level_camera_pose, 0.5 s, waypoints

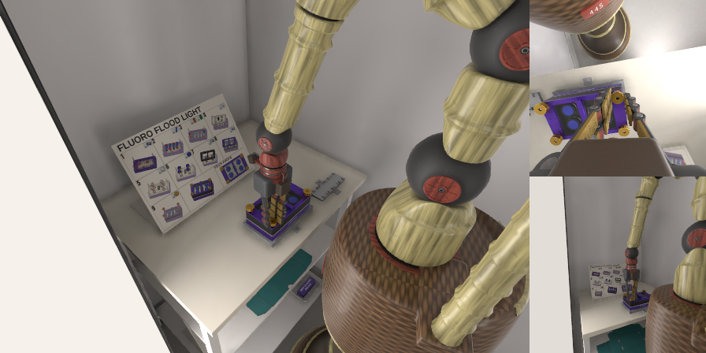R 21 673 595, 0 100 0, -75 0 -66, 25. Base. Camera 775, 0 66 75, 100 0 0
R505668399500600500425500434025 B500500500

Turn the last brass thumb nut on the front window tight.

R505669399500600500418500443014
